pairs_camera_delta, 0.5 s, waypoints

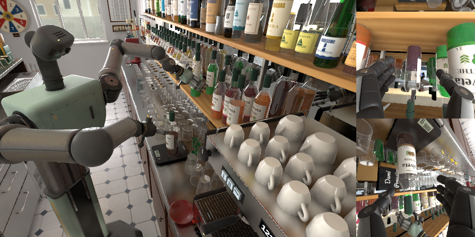R -107 60 1074, 40 8 91, -88 -25 40, 91, tips 0 -55 145, 23 53 147, 0 53 147, -23 53 147. L 134 -206 1210, 80 39 46, -24 -51 83, 90, tips 0 54 145, 23 -53 147, 0 -53 147, -23 -54 146. Camera 850, 0 -86 -52

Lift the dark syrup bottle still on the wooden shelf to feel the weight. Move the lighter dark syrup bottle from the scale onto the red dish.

R: position x=+31 y=+53 z=+48 rotation rx=-1.3 ry=+4.8 rz=+3.7 grip=-1 thumb thumb_x=+0 thumb_y=+0 thumb_z=+0 index index_x=+0 index_y=+0 index_z=+0 middle middle_x=+0 middle_y=+0 middle_z=+0 ring ring_x=+0 ring_y=+0 ring_z=+0 | L: position x=+0 y=+0 z=+0 rotation rx=+0.1 ry=+0.1 rz=+0.1 grip=+1 thumb thumb_x=+0 thumb_y=+1 thumb_z=+0 index index_x=+0 index_y=+0 index_z=+0 middle middle_x=+0 middle_y=+0 middle_z=+0 ring ring_x=+0 ring_y=+0 ring_z=+0
